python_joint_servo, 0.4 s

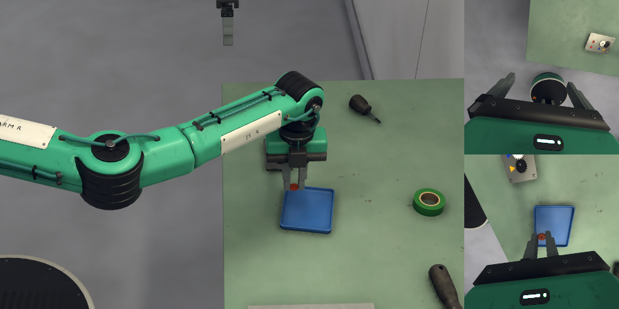R joints 82 16 -84 53 81 -88 -54, 770 -138 918, 0 0 -100, 100 1 0, 16. L joints 73 34 -54 89 74 -115 47, 648 228 1053, 0 0 -100, 0 -100 0, 110. Torso joints 639. Camera 644 -1241 1935, 0 76 -65, 100 -2 -1
right.servo_j([1.424, 0.285, -1.464, 0.931, 1.413, -1.532, -0.941])
right.gripper.move(0.016)
left.servo_j([1.271, 0.596, -0.938, 1.558, 1.288, -2.012, 0.819])
left.gripper.move(0.110)
torso.move(0.639)

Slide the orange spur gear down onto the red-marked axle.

right.servo_j([1.420, 0.095, -1.444, 0.837, 1.378, -1.547, -0.848])
right.gripper.move(0.000)
